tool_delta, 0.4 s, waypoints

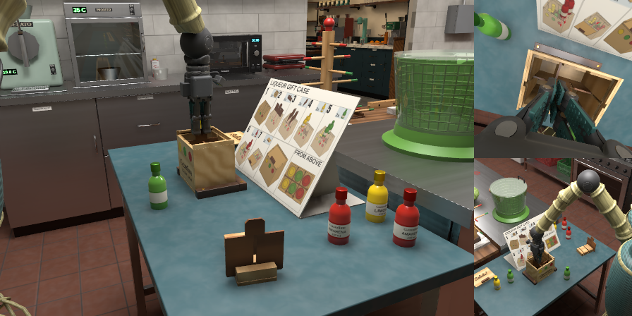R -108 263 1047, -1 100 1, 39 1 -92, 3. Base. Camera 417, -1 32 95, 100 2 0

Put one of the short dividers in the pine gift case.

R500500529500500500497 B500500500
